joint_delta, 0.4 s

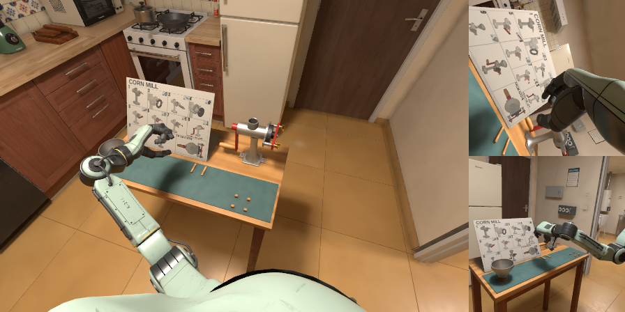R joints -78 31 88 -72 -85 24, 438 542 174, 67 -34 -66, 73 47 49, 38, tips 20 28 148, 31 85 150, 8 85 150, -13 48 80. Torso joints 585. Base. Head 31 49. Camera 97 41 739, 56 34 -75, 52 -85 0

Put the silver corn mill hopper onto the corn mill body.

R446511473552550623501t500500500i500500500m500500500r500500500 B500500500 E499500
